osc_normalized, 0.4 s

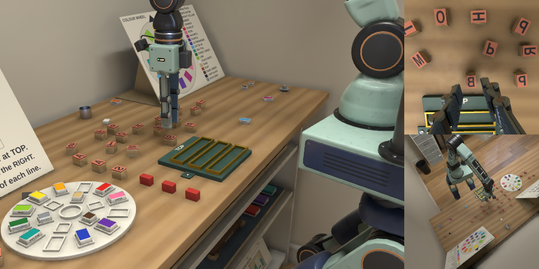R 445 175 74, 1 1 -100, 42 -91 0, 33. Base. Camera -229 817 435, 61 -69 -40, -75 -66 0

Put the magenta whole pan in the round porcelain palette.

[0.006, -0.611, -0.001, 0.001, -0.006, 0.101, 0.52, 0.000, 0.000, 0.000]
